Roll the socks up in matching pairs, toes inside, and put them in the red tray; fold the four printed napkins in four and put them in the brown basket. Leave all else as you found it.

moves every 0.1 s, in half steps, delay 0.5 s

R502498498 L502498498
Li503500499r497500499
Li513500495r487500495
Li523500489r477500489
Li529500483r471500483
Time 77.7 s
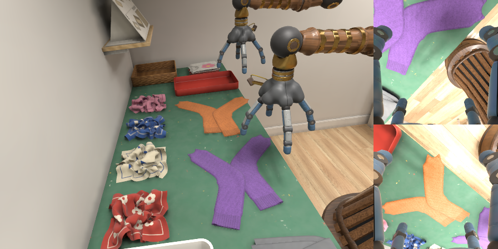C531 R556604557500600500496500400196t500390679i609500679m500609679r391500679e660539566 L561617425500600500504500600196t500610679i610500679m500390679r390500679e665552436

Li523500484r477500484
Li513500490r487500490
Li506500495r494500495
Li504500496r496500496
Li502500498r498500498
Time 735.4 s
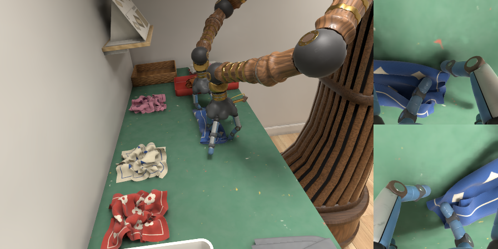C531 R510654542506600503411507455033t500473679i646500658m500525678r354500658e548548630 L523654474506600497588493454032t500527679i646500658m500475678r354500657e573547394

Rm500504502 Lt500493501
Lt500492500
Lt500492500
Lt500491499m500492503
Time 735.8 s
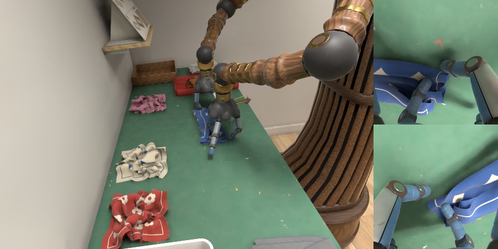C531 R511655542499600500411499455036t500473679i646500658m499529679r354500658e550549632 L523655474500600500589500454034t500527679i646500658m499473679r354500657e575548392

Rm500504502 Lt500492499
Lt500491499
Lt500491497
Rm500503502
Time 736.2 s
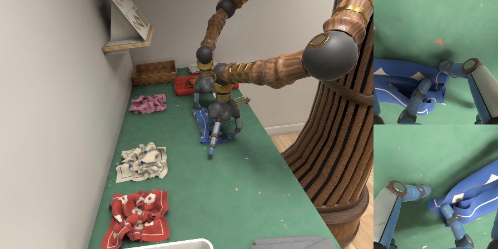C531 R511655542499600500411499455035t500473679i646500658m499528679r354500658e550549632 L523655474500600500589500454029t500520679i646500658m499472679r354500657e575548392

hold
hold
Rm501503502
Rt500508500
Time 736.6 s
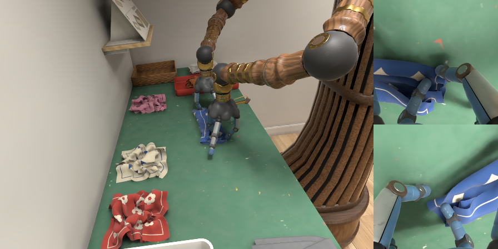C531 R511655542499600500411499455035t500473679i646500658m499528679r354500658e550549632 L523655474500600500589500454018t500510678i646500658m499472679r354500657e575548392

hold
Rt500508500
Rt500508500
Rt500508499
Rt500509499
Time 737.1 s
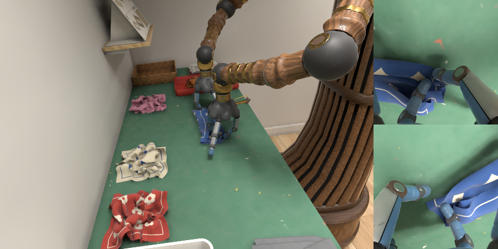C531 R510655542499600500411499455033t500475679i646500658m500527679r354500658e550549632 L523655474500600500589500454014t500505676i646500658m499472679r354500657e575548392

Rt500508497
Rt500506498
hold
hold
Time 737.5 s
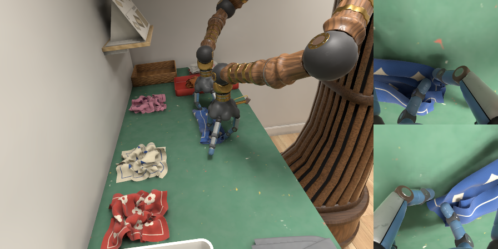C531 R510655542499600500411499455021t500486679i646500658m500527680r354500658e550549632 L523655474500600500589500454014t500505676i646500658m499472679r354500657e575548392

R502504500495500508500 L500504500504500508500
R502504500491500517500 L500506500507500516500
R504502502493500512500 L502506500505500512500
hold
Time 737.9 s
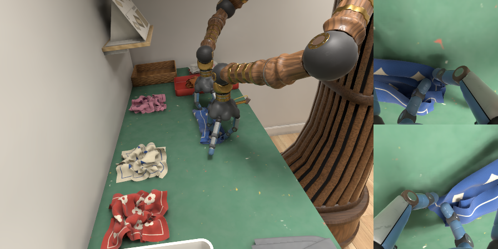C531 R510655542499600500411499455013t500495676i646500658m500527680r354500658e550549632 L523655474500600500589500454014t500505676i646500658m499472679r354500657e575548392

Rm500503501
hold
hold
hold
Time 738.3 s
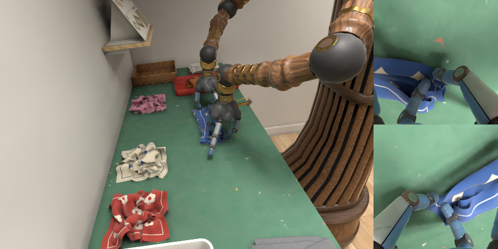C531 R510655542491600496411490455013t500495676i646500658m500528680r354500658e553551636 L523655474493600503588508454015t500505676i646500658m499471679r354500657e580549389

Lt500496497m501505500
Lm501510496
Lm501510496
L502502500m500510495
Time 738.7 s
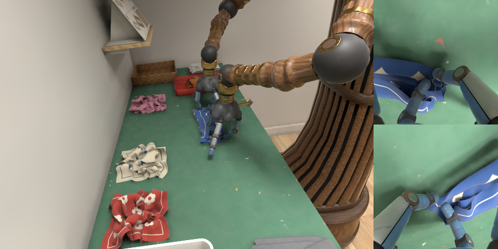C531 R510655542491599496411490455013t500495676i646500658m500528680r354500658e554551637 L523655474492600504588508454015t500505676i646500658m499471679r354500657e580549389

Lm500509496
Lm500508497
Lm500508497
Lm500508496
Lm500509496
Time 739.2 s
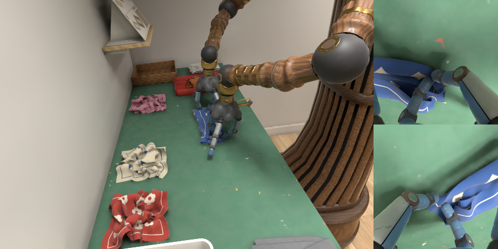C531 R510655542491599495411490455013t500495676i646500658m500528680r354500658e554551637 L523656474493600504588508454004t500502673i646500658m500479676r354500657e580549389

hold
Lm500509495
Lm500510495
hold
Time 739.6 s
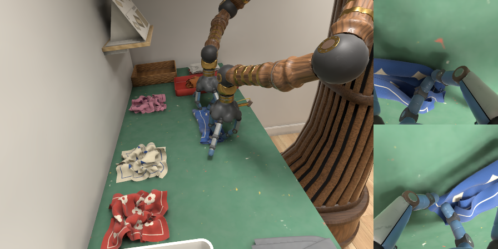C531 R510655542491599496411490455013t500495676i646500658m500528680r354500658e554551637 L523656474493600503588508454000t500503674i646500658m500484675r354500657e580549389

Rt500504497m500495500
Rm500489495 Lm500510494
Rm500489495
Rm500489494
Rm500490495
Rm500490495 Lm500510494
hold
Rm500490495
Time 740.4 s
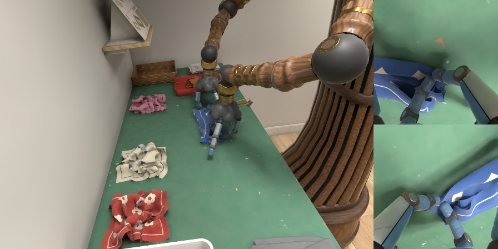C531 R510655542491599496411490455001t500498674i646500658m500519677r354500658e554551637 L523656474493600504588508454000t500504675i646500658m500485675r354500657e580549389

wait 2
R502492500502498498500m500490494 L502490502500502498500e486490501
R504482498502494496500 L502482502498504498500
R506478498502492496500m500490494e484480495 L500478502498504498500
R506478500502492498500 L500478502498504496500
R506480502502492498500 L502478500498504496500
